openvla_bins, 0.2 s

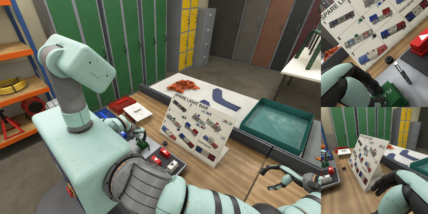R 405 277 628, -70 56 45, 6 -57 82, 49, tips 12 8 105, 18 70 106, 3 70 105. L -108 200 981, 11 86 49, -70 42 -57, 10, tips 13 -27 105, 18 -47 105, 4 -52 105. Base. Camera 806, -1 -82 -57

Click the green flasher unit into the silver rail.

128 128 128 128 128 128 155 128 128 128 128 128 128 128 128 128 128 131 130 128 128 128 0 128 126 128 128 130 128 128 129 128 128 128 128
